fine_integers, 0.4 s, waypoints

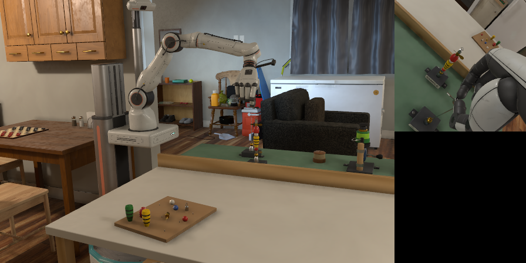R 715 -8 242, 1 0 -100, 23 -97 0, 0, tips 25 53 154, 27 78 157, 10 62 94, -14 59 84, -31 58 76. Base. Camera 1386 -1784 535, -47 86 -21, 88 47 -3
71532,-813,24173,31158,3684,84,0,2463,5315,15437,2652,7826,15733,952,6215,9445,-1402,5945,8374,-3072,5769,7607,0,0,0

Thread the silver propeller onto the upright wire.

69216,-1153,23773,31128,3599,-121,0,2429,5505,15341,2630,7588,15574,948,6215,9433,-1413,5966,8334,-3023,5770,7606,-2,-25,1
